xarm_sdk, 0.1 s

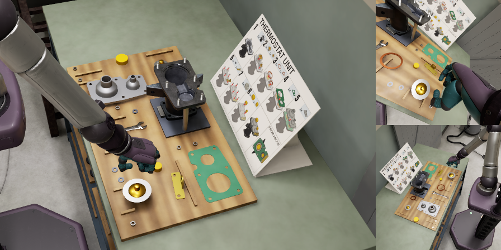R 400 -221 960, -9 0 -100, 100 1 -9, 15, tips 17 25 106, 18 66 107, 6 43 74, -10 40 66, -22 39 60. Base. Camera 175 -1045 2104, 26 61 -75, 94 -35 5
arm.set_servo_cartesian([400.4, -221.1, 960.3, -175.1, -0.2, 90.5])
arm.set_gripper_position(133)
arm.move_thumb(17.2, 24.8, 106.2)
arm.move_index(17.5, 66.2, 107.2)
arm.move_middle(6.1, 43.5, 74.3)
arm.move_ring(-10.0, 40.2, 66.2)
arm.move_little(-21.7, 39.2, 59.6)
base.move(0.0, 0.0, 0.0)

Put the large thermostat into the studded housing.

arm.set_servo_cartesian([399.0, -219.5, 935.6, -177.3, 0.0, 90.5])
arm.set_gripper_position(124)
arm.move_thumb(16.9, 26.3, 106.3)
arm.move_index(17.4, 66.9, 107.3)
arm.move_middle(6.1, 43.2, 74.6)
arm.move_ring(-10.0, 40.3, 66.9)
arm.move_little(-21.4, 38.4, 59.7)
base.move(-0.1, 0.1, 0.0)
